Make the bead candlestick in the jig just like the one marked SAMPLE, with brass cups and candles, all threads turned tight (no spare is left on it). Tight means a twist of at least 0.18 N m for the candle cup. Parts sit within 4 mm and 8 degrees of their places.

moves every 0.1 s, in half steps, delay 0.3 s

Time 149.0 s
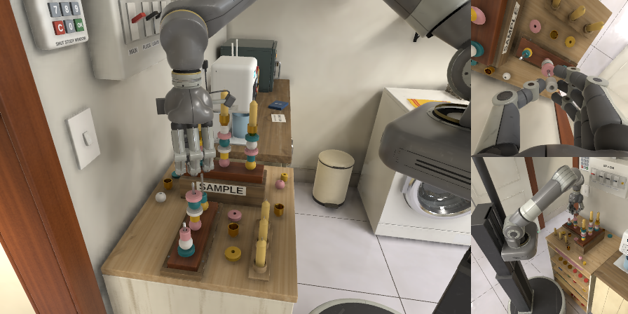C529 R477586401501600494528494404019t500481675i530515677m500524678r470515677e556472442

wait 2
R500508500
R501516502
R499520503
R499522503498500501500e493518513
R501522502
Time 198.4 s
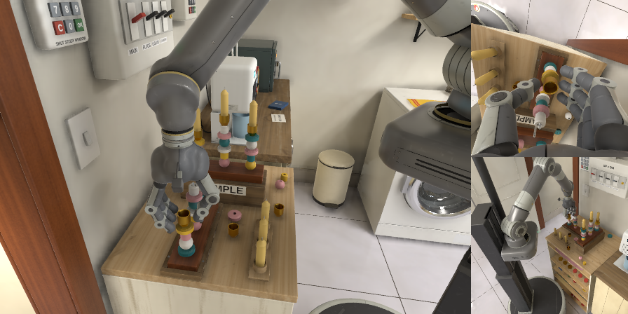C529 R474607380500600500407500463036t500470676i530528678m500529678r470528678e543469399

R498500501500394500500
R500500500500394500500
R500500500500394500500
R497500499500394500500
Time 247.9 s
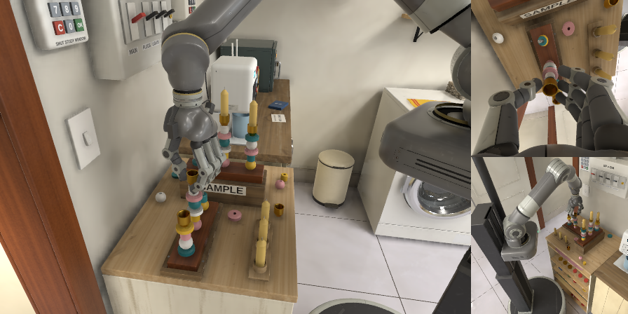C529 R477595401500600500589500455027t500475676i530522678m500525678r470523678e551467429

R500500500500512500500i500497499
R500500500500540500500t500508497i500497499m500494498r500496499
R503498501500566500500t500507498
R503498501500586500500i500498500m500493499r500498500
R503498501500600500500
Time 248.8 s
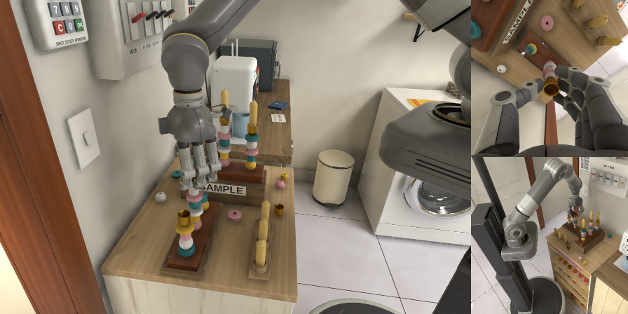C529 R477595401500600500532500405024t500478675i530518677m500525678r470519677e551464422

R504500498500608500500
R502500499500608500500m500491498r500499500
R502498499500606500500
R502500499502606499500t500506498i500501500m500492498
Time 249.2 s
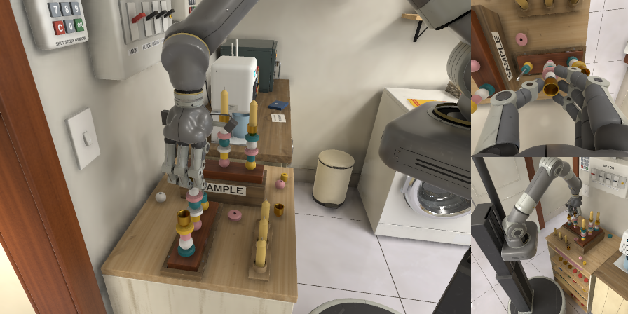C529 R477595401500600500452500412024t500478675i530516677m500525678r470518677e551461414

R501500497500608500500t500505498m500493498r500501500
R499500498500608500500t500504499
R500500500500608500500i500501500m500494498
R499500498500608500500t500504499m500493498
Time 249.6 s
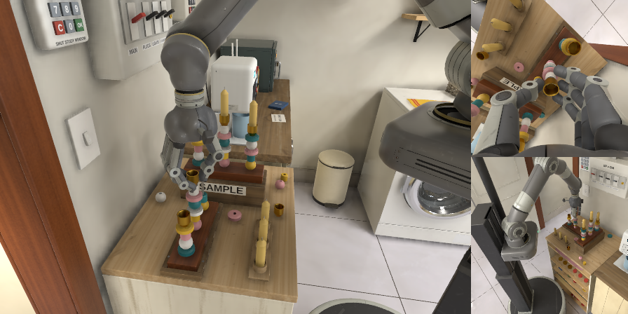C529 R477595400500600500403500477024t500478675i530516677m500525678r470517677e551460406

R499500498500608500500
R500500500500608500500
R500500500500606500500t500505498m500493498
R498500501502606499500
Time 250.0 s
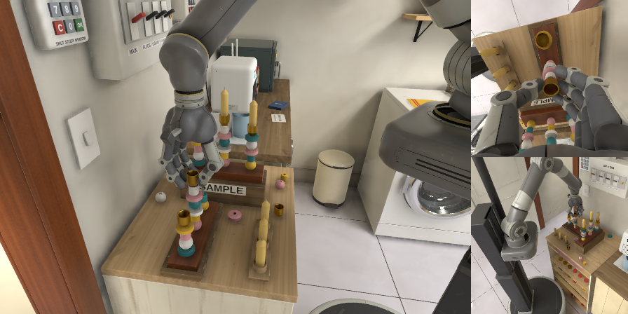C529 R477595400500600500418500557024t500478676i530517677m500525678r470518677e551459398

R498500501502608499500
R498500501501608502500t500506498
R499500503501608502500t500507498i500499500m500492498r500499500
R499500503500608500500
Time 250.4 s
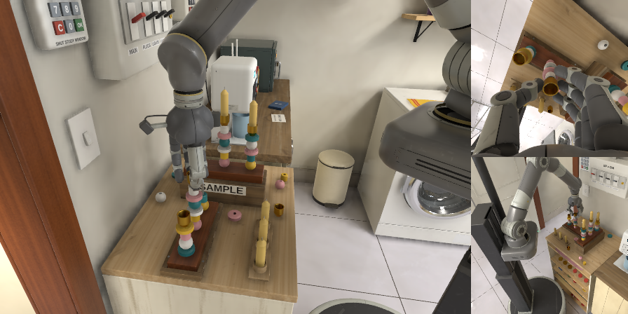C529 R477595400500600500488500599024t500478676i530517677m500525678r470518677e550460389

R499500503500608500500t500508498
R499500503500604500500
R499500503500590500500t500507498m500493498
R499500503502568499500t500505498i500501500m500494498r500501500
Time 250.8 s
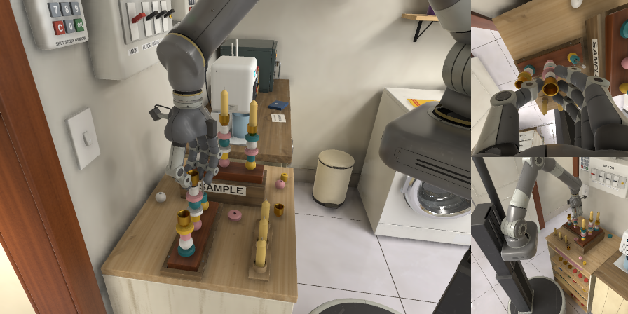C529 R477595400500600500566500575024t500477676i530516677m500524678r470518677e550462380

R501500502502536499500t500504499r500502501
Rt500503499i500502501m500495499
Rt500502500
Rt500502499
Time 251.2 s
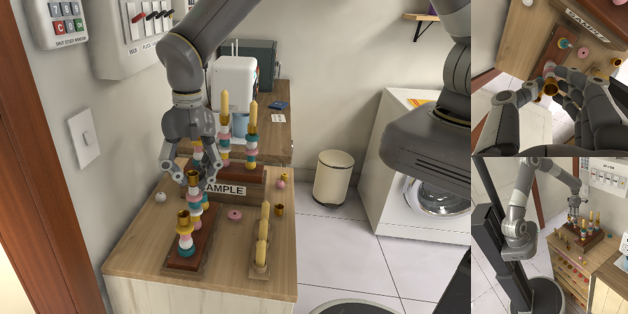C529 R476595400500600500597500523024t500478676i530517677m500525678r470518677e549465373

Rm500496499
R501500502t500501500m500499500
Rt500499500m500501500r500501500
Rt500498500i500502500m500503500r500503500
Rt500497500i500504500m500504500r500504500
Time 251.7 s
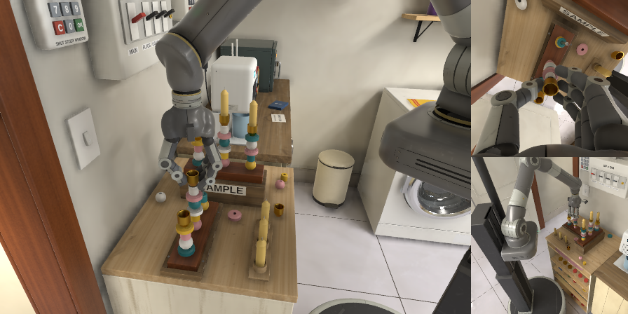C529 R476595400500600500598500522026t500476676i530518678m500525679r470519677e549465373

Rt500495500i500506500m500505500r500505500
Rt500494500i500508500m500503500r500506500
Ri500507500m500500499r500505500
hold
Rr500502500
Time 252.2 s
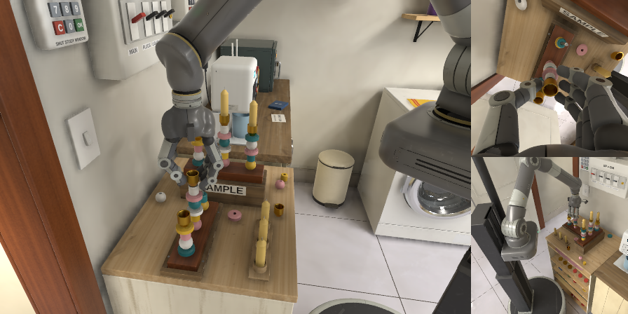C529 R476595400500600500598500522035t500472676i530523678m500530679r470524678e549465374

R502500499500494500500
R502500499500468500500
R500498500500436500500
R500498500498412501500
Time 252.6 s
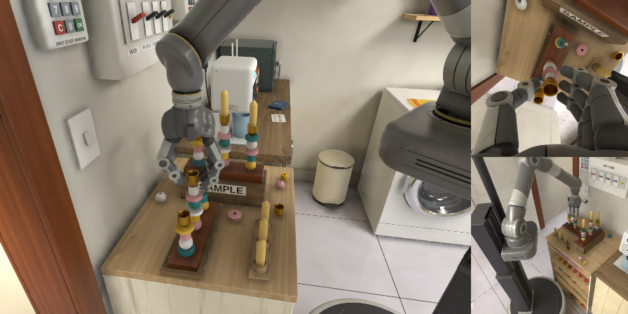C529 R476595400500600500597500524036t500469676i530528678m500529678r470528678e549465374

R502498499498398501500
R503498501500392500500
R502498499500392500500
R502500499500392500500
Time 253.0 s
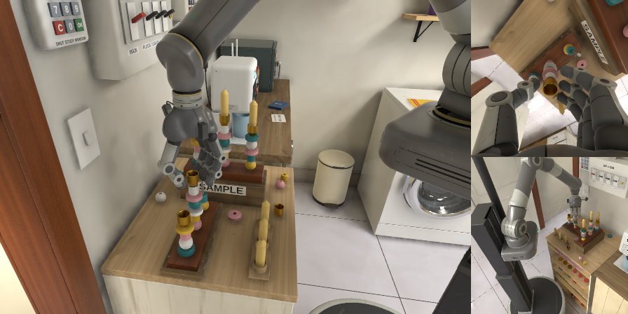C529 R477595400500600500564500577036t500469676i530528678m500529678r470528678e550462381

R503500501500392500500
R503498501499392498500
R503498501499392498500
R501500502500392500500
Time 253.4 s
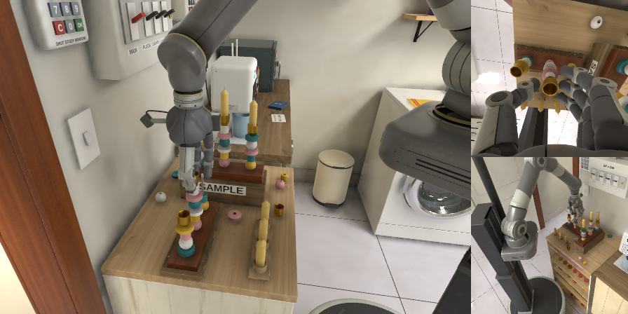C529 R477595400500600500485499599036t500469676i530528678m500529678r470528678e550460390

R501500502500392500500
R501498502500392500500
R501498502499392498500
R501500502499392498500
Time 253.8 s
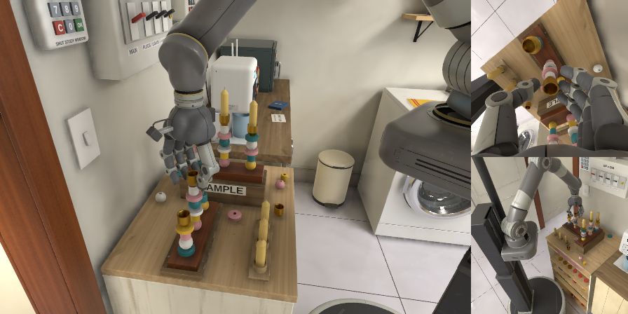C529 R477595400500600501416499554036t500469676i530528678m500529678r470528678e551459399

R501500502500394500500
R501500502500394500500
R501500502499392498500
R499500503499390498500
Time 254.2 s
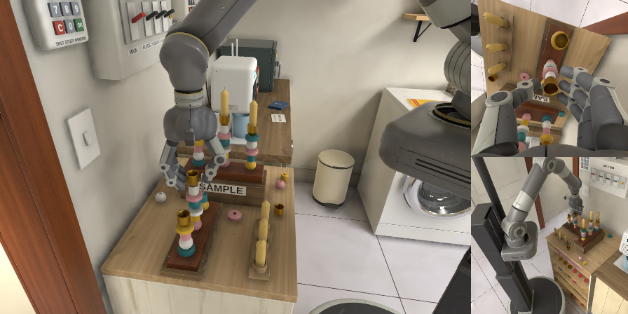C529 R477594401500600501407500463036t500469676i530528678m500529678r470528678e551460408

R496500502500392500500
R498500501500392500500
R500500500500392500500
R498500501500394500500
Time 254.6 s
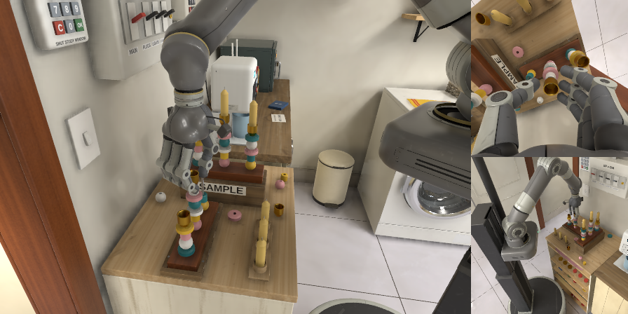C529 R477594401500600500466500406036t500469676i530528678m500529678r470528678e551462416

R498500501500398500500
R497500499500398500500
R499500498500398500500
R499500498500410500500
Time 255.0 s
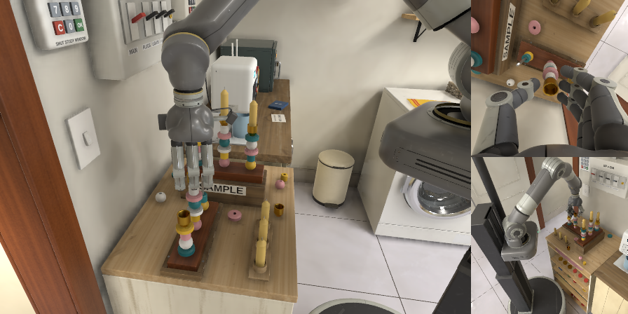C529 R477594401500600500537500407036t500469676i530528678m500529678r470528678e552464424

R500500500500426500500
R500500500500458500500
R500500500500486500500
hold
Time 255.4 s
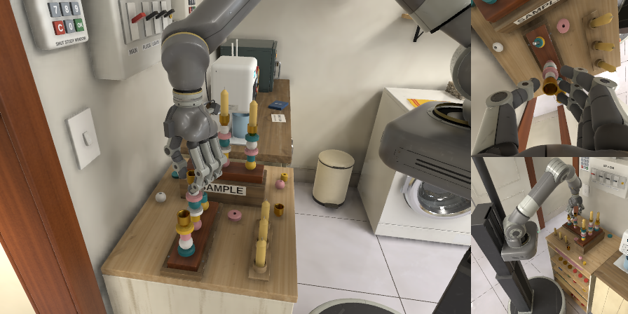C529 R477595401500600500590500456036t500469676i530528678m500529678r470528678e551467429

hold
Rt500506499i500496500m500496500r500496500
hold
Ri500496500m500496500
Rt500505500i500496500m500496500r500496500
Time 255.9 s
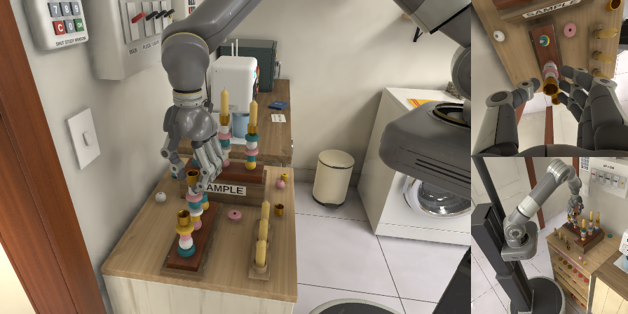C529 R476595401500600500591500458035t500470676i530528678m500528678r470528678e551467430

Ri500496500m500501500r500496500
Rt500500501i500501500m500499500r500501500
Rt500503499i500500499m500498500r500501500
Rt500506497i500499499m500495498r500499499
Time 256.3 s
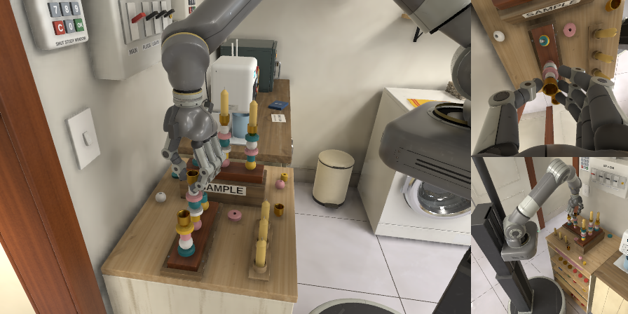C529 R477595401500600500591500458026t500476676i530523678m500525678r470523678e551467430

R500500500500514500500t500508497i500497499r500497499
R500500500500542500500t500508497i500496499m500494498r500496499
R503500501500570500500
R503498501500590500500i500498500m500493499
R503498501500600500500
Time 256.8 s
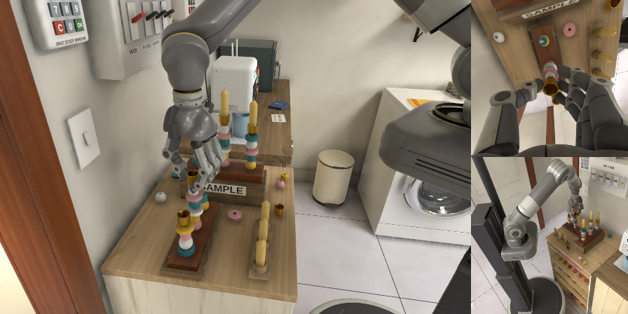C529 R476595401500600500587500450025t500478675i530521677m500525678r470522677e551467428

R502500499500604500500i500499500r500499500
R502500499500604500500
R502498499500604500500m500493498r500499500
R502498499500604500500t500507498i500499500
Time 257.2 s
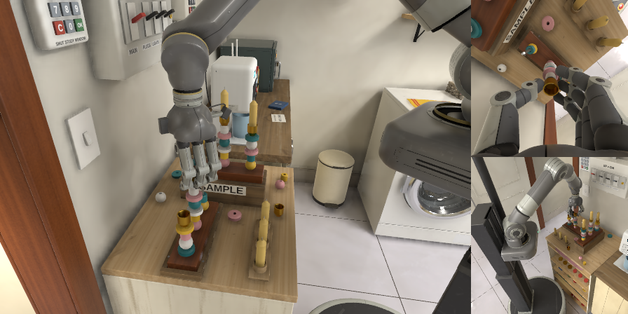C529 R477595401500600500533500406024t500478675i530519677m500525678r470520677e551464422

R502500499500604500500m500492498
R502500499500606500500
R502500499500608500500r500499500
R502500499502610499500
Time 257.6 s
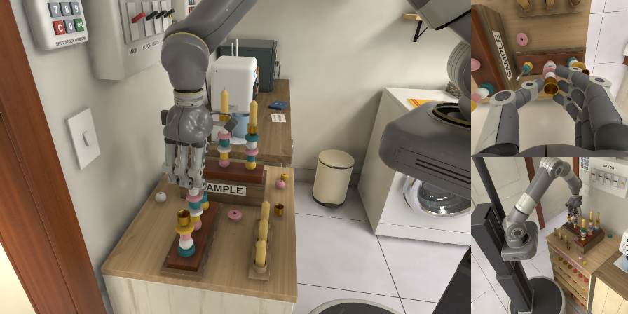C529 R477595401500600500446500416024t500478675i530518676m500525678r470519677e551462415

R502500499502608499500
R500500500500608500500m500491498
R500500500500608500500e499496455
R500500500500610500500
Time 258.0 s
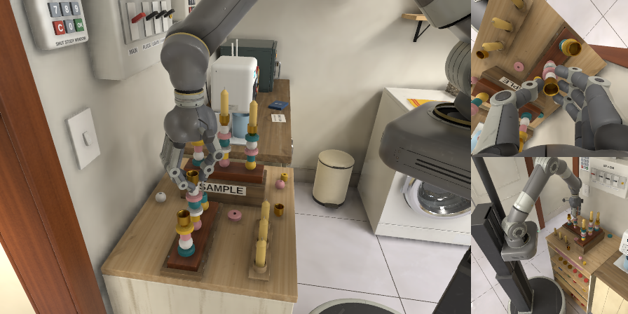C529 R478595400500600500403500475024t500478675i530518676m500525678r470518676e551460407

R500500500502610499500
R500500500502608499500
R498500501500608500500
R499500503500608500500
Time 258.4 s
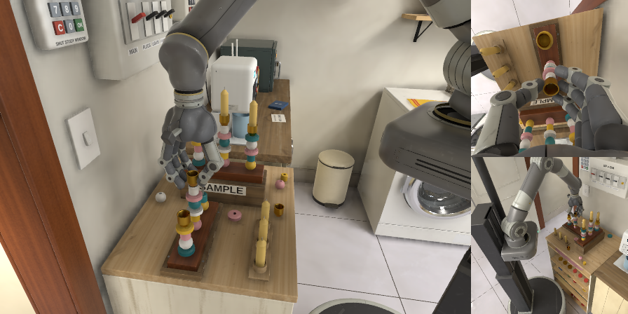C529 R477595400500600500417500556024t500478675i530518676m500525678r470518676e551460398

R501500502500608500500
R501500502500608500500
R501500502502608499500
R499500503502608499500
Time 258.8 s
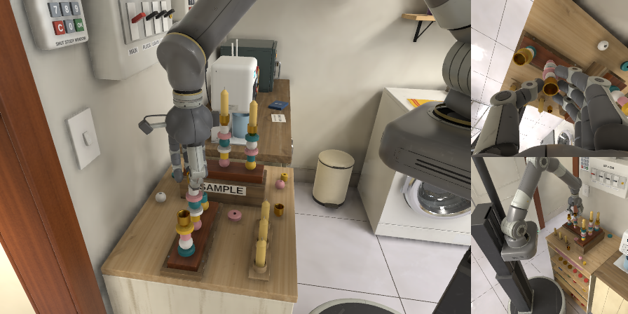C529 R477595400500600500487500599024t500478675i530518676m500525678r470518676e550460389

R499500503500610500500
R501500502500604500500
R501500502502590499500
R501500502502570499500
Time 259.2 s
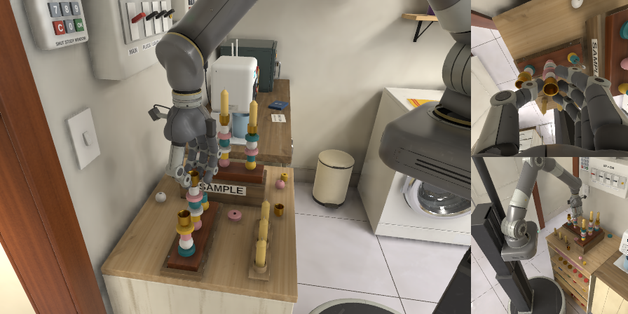C529 R476595400500600500566500575024t500478675i530518676m500525678r470518676e550462380

R501500502501536502500
R501500502501510502500
hold
hold
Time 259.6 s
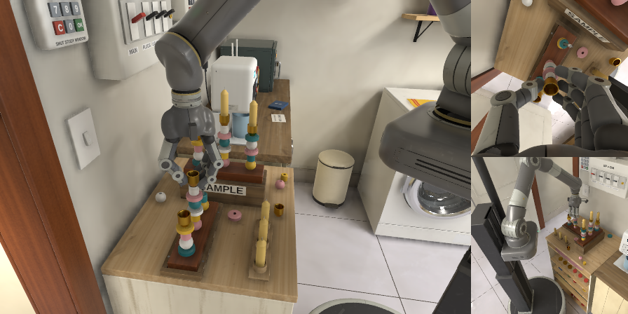C529 R476595400500600500597500523024t500478675i530518676m500525678r470518676e549465373

Rt500505498i500499500m500494498
Rt500502500i500499500m500498500
Rt500499500i500501500m500501500r500501500
Rt500498500i500503500m500502500r500503500
Rt500496500i500505500m500504500r500504500
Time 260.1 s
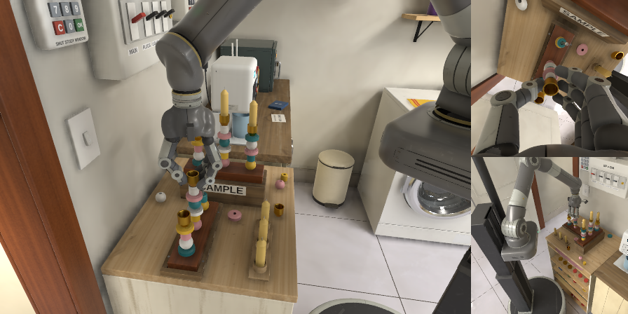C529 R476595400500600500598500522026t500477676i530518676m500526679r470518676e549465373

Rt500495500i500506500m500505500r500506500
Rt500494500i500507501m500503500r500507501
Ri500506501m500500499r500506501
Ri500505501
Ri500503501r500503501
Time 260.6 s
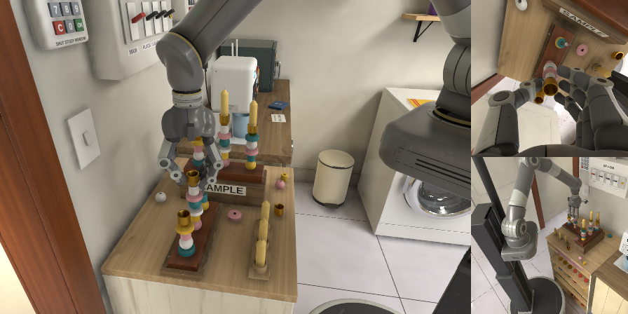C529 R476595400500600500598500522035t500471676i530524677m500530679r470525677e549465373

R502500499500494500500
R502500499500466500500
R502498499500436500500
R500498500499412498500
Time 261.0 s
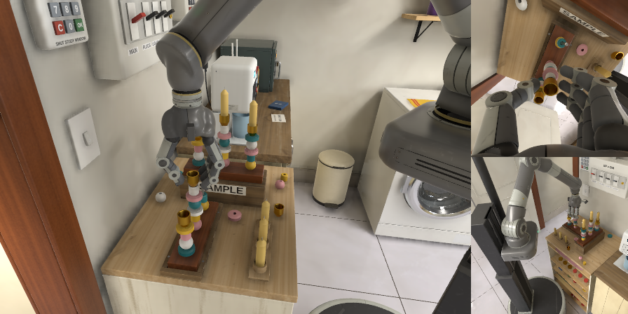C529 R476595400500600500597500523036t500470676i530528678m500528678r470528678e549464373

R500498500499396498500
R502498499498390501500
R504498498498390501500
R503498501500390500500
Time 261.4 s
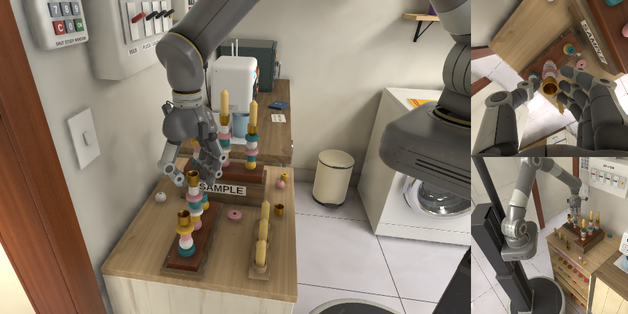C529 R477595400500600500563499577036t500470676i530528678m500528678r470528678e550462381

R503500501500390500500
R502500499499390498500
R501498502499390498500
R501498502498390501500
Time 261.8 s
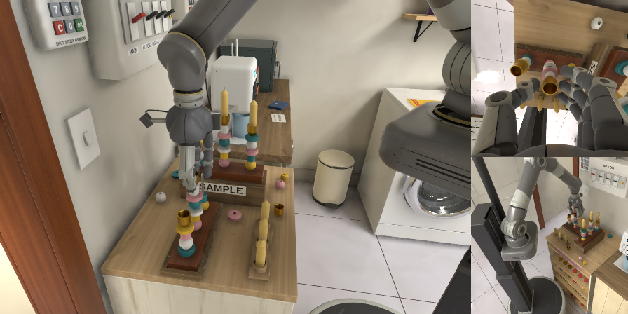C529 R477595400500600500472500596036t500470676i530528678m500528678r470528678e550460390

R501498502498392501500
R502500504500392500500
R501500502500390500500
R501500502500390500500
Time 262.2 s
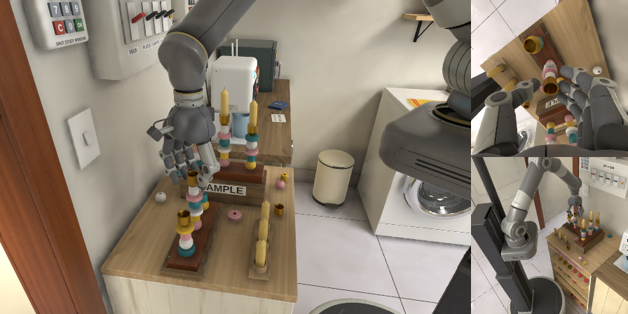C529 R477594400500600500414500551036t500470676i530528678m500528678r470528678e551459400

R501500502499390498500
R501500502499390498500
R499500503500392500500
R499500503500394500500
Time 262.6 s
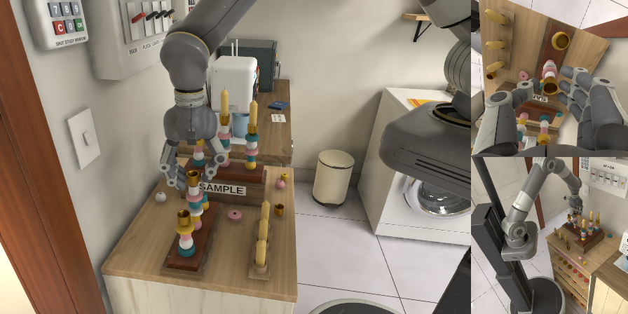C529 R477594400500600500405500468036t500470676i530528678m500528678r470528678e551460408

R500500500500394500500
R498500501500394500500
R498500501500396500500
R498500501500396500500
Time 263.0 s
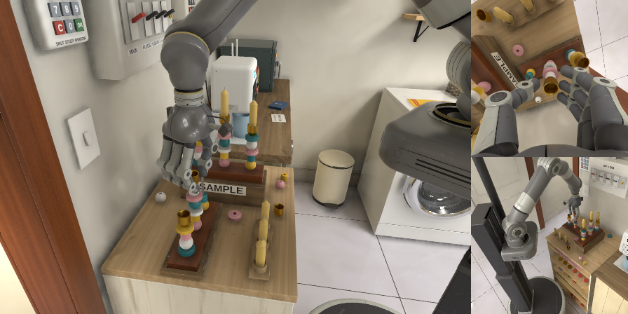C529 R477594401500600500470500404036t500470676i530528678m500528678r470528678e551462416

R497500499500396500500
R497500499500396500500
R499500498500396500500
R500500500500406500500
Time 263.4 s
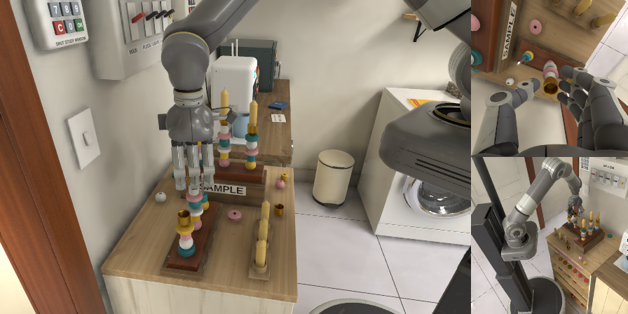C529 R477594401500600500540500408036t500470676i530528678m500528678r470528678e551464424

R500500500500420500500
R500500500499448498500
R500500500500480500500
hold
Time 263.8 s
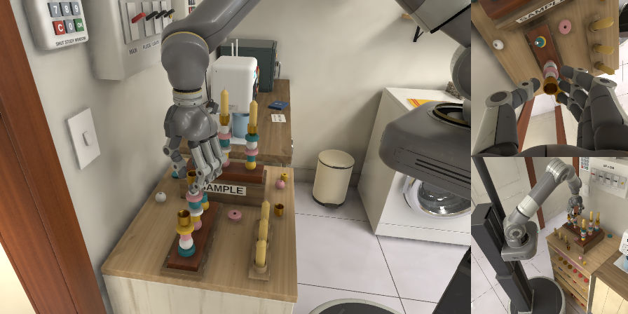C529 R477594401500600500591500458036t500470676i530528678m500528678r470528678e551467429

R502500499
Rt500501500i500498500m500499500r500498500
Rt500504500i500495500m500496500r500495500
hold
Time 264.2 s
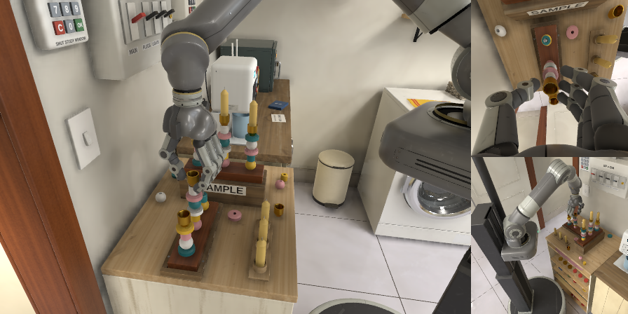C529 R477594401500600500594500467036t500470676i530528678m500528678r470528678e551468430

Rt500504500i500495500m500496500r500495500
Rt500504500i500496500m500496500r500496500
Rt500501500i500500501m500501500r500499500
Rt500502500i500500499m500499500
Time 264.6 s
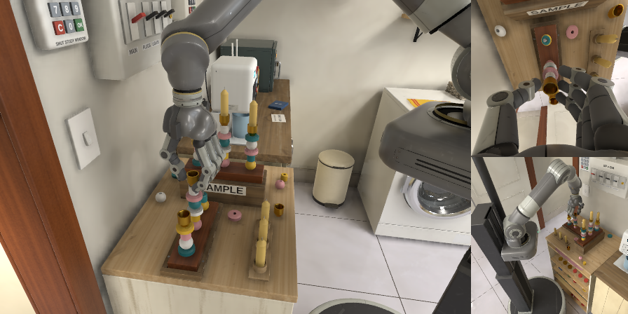C529 R477594401500600500594500466029t500473676i530524678m500526678r470524678e551468430

Rt500504498i500498499m500498499r500499499
Rt500505498m500497499r500498499
R500500500500522500500t500506498i500497499m500495499r500497499
R500500500500550500500
R501498502500576500500i500498500r500498500
R503498501500594500500t500505499i500498500m500494499r500498500
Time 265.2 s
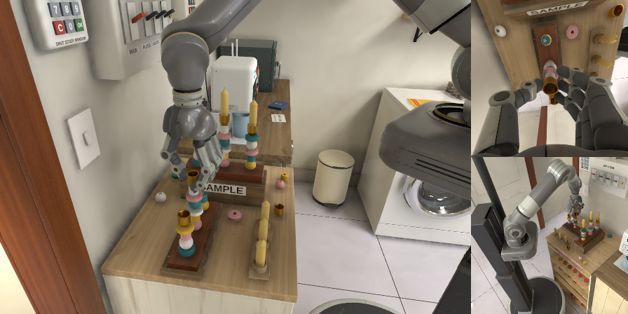C529 R476595401500600500592500460026t500477675i530520677m500525678r470521677e551468430

R503500501500602500500t500506498m500493498
R503500501500604500500r500498499
R502500499500604500500t500507498i500498499m500493498r500498499
R502500499500604500500
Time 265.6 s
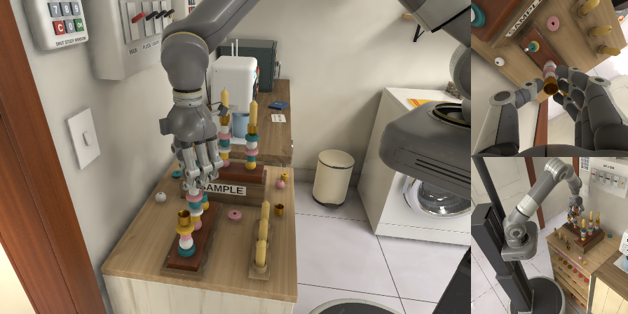C529 R477594401500600500546500411025t500477675i530518677m500525678r470518677e551465424

R502498499500604500500
R502500499500604500500i500499500m500492498r500499500
R502500499500604500500
R502498499500604500500
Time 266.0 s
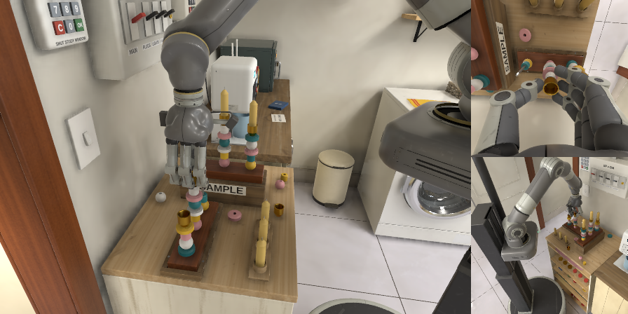C529 R477594401500600500458500409024t500478675i530517676m500525678r470517676e551462417

R500500500500604500500
R499500498502604499500
R501500497502604499500
R502500499500604500500
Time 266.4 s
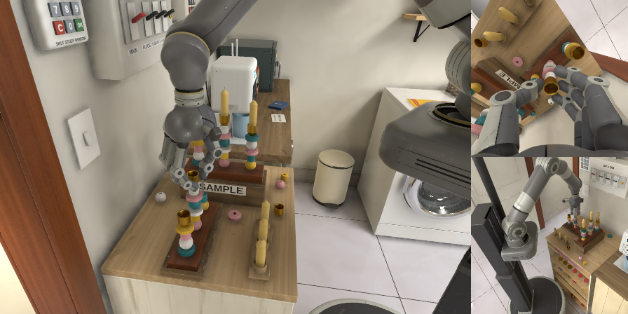C529 R477595401500600500405500469024t500478675i530516676m500525678r470516676e551460410

R500500500500604500500
R498500501500604500500
R498500501500604500500
R500500500500602500500
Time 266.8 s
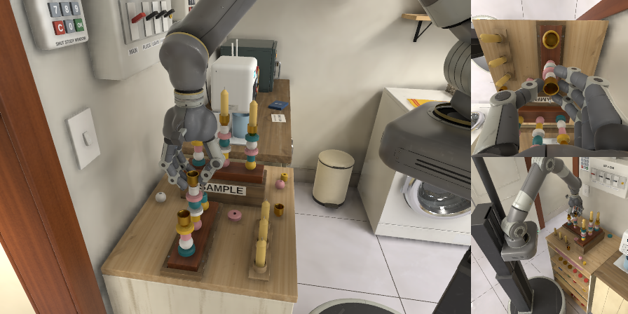C529 R477595400500600500408500538024t500478675i530516676m500525678r470516676e551459402

R500500500502604499500
R498500501502604499500
R498500501500604500500
R499500503501604502500
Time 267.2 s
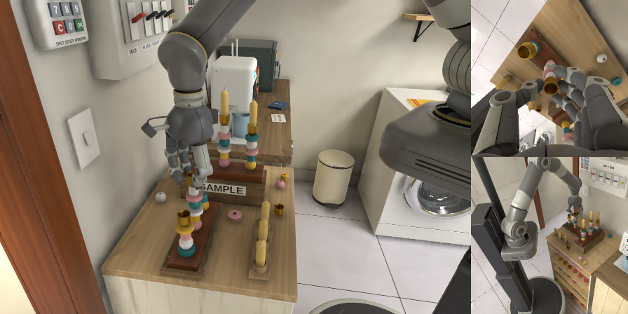C529 R477595400500600500464500593024t500478675i530516676m500525678r470516676e550460393

R499500503502604499500
R501500502500604500500
R501500502500604500500
R501500502500602500500m500492498
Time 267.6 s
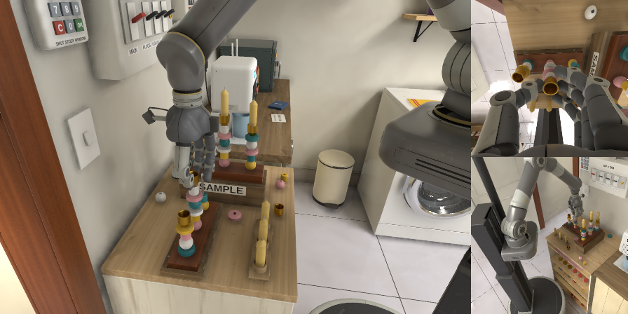C529 R477595400500600500543500590024t500478675i530516676m500525678r470516676e550461385

R499500503502592499500
R501500502502576499500
R501500502500548500500
R501500502500518500500
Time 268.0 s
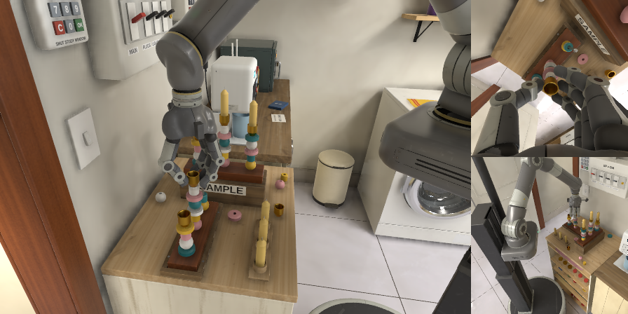C529 R476595400500600500596500527024t500478675i530516676m500525678r470516676e549464376

hold
hold
Rt500504499m500494499
Rt500501500m500499500
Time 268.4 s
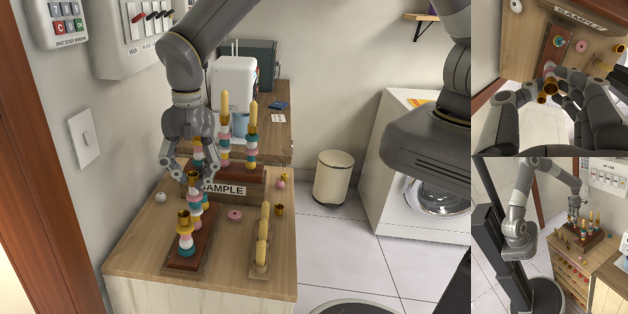C529 R476595400500600500599500513024t500478675i530516676m500525678r470516676e549465373

Rt500499500i500501500m500501500r500501500
Rt500498500i500503500m500502500r500503500
R502500499t500496500i500504500m500504500r500504500
Rt500495500i500508501m500505500r500508501
Rt500494500i500508501m500503499r500508501
Ri500508501m500500499r500507501
Ri500505501r500505501
